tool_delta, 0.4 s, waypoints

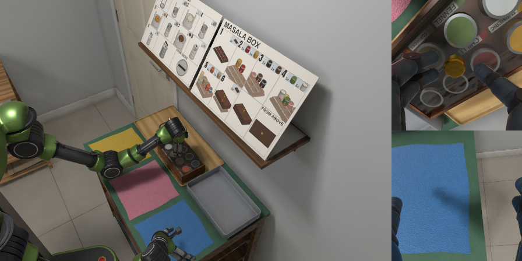R -65 1209 536, 48 82 31, 55 0 -84, 126, tips 0 -75 146, 12 74 147, -12 74 147. L -84 1246 1048, -1 100 -4, 21 4 98, 40, tips 0 29 145, 12 -28 146, -12 -28 146. Base. Camera 1343, 0 72 69, 100 0 0

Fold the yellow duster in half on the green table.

L500498451500500500501t500500500i500500500m500500500
